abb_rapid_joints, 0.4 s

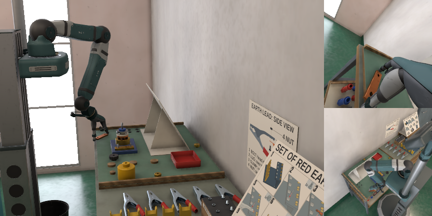R joints -41 90 121 -71 -11, 291 209 24, 12 -4 -99, 66 75 5, 69, tips 15 -10 124, 15 104 124, 6 44 74. Torso joints 903. Base. Camera 236 -1801 685, 18 95 -25, 98 -19 -1
MoveAbsJ [-40.5,89.8,121.2,-71.2,-10.6], vmax, fine, tool0;
g_MoveTo 68.8;
Set_thumb [15.2,-10.3,123.6];
Set_index [15.3,103.5,124.4];
Set_middle [6.2,43.6,74.4];
Set_torso [902.8];
Set_base [0.0,0.0,0.0];

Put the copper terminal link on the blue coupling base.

MoveAbsJ [-40.1,91.0,122.3,-73.4,-10.5], vmax, fine, tool0;
Set_thumb [15.3,-10.3,123.6];
Set_index [15.4,103.5,124.4];
Set_middle [5.4,43.6,74.3];
